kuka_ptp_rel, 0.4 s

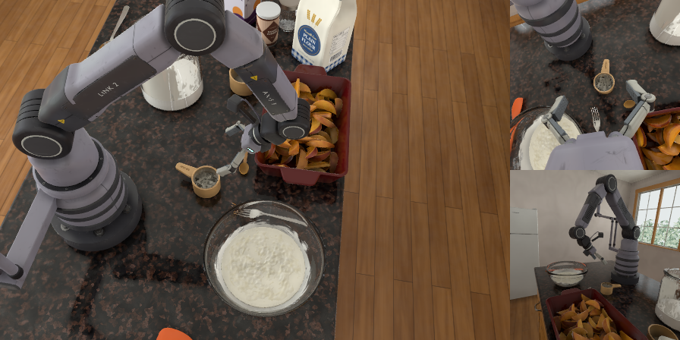R joints -13 46 105 9 72 6, 293 98 189, -69 0 -72, -2 100 1, 92. Camera 425 -421 973, -6 53 -85, 99 16 3

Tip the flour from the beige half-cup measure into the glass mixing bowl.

PTP_REL {A1 -0.65, A2 14.41, A3 -5.21, A4 2.95, A5 0.34, A6 -0.57}
